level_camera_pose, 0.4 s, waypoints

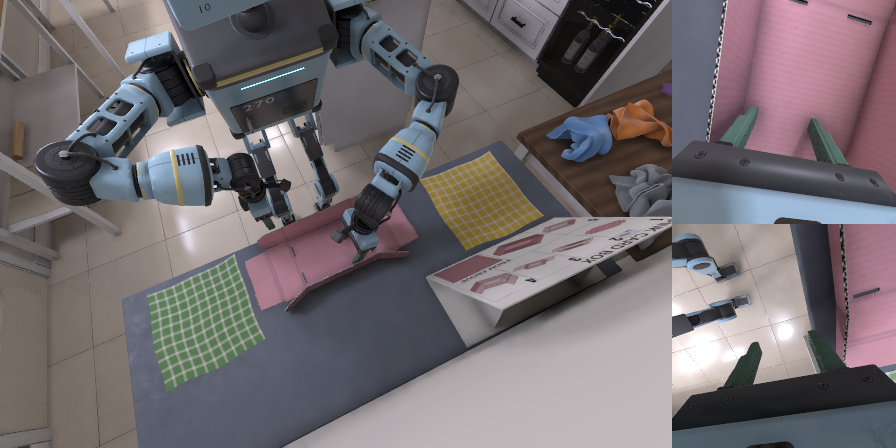R -248 778 429, 2 100 0, 36 0 -93, 66. L -9 801 328, -28 95 -13, -41 0 91, 70. Base. Camera 819, -5 89 45, 100 6 0
R438695357502600500536500407066 L498700332472595487459500591070 B500500500

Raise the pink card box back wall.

R437695356500600501541501409066 L498703332473595488459500591070
